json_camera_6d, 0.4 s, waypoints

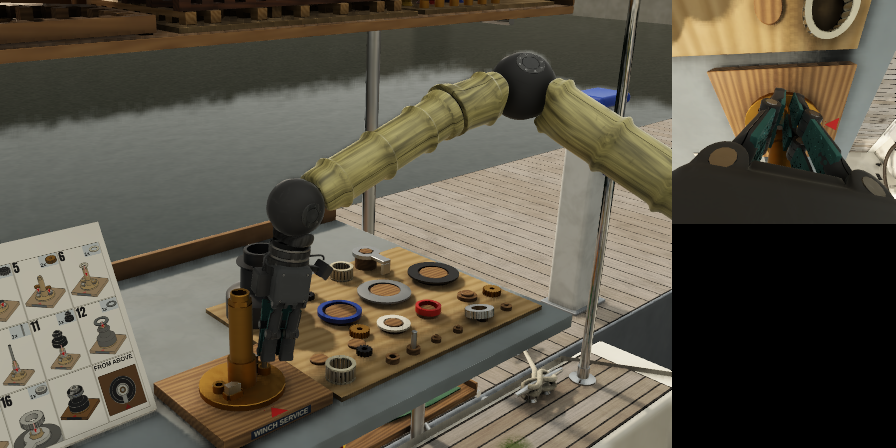R -95 194 1236, -15 95 28, 37 31 -88, 9. Camera 684, 1 -94 -34
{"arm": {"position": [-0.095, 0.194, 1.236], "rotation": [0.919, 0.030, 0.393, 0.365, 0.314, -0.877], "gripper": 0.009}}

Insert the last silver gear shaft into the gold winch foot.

{"arm": {"position": [-0.095, 0.194, 1.236], "rotation": [0.919, 0.028, 0.393, 0.365, 0.314, -0.876], "gripper": 0.024}}
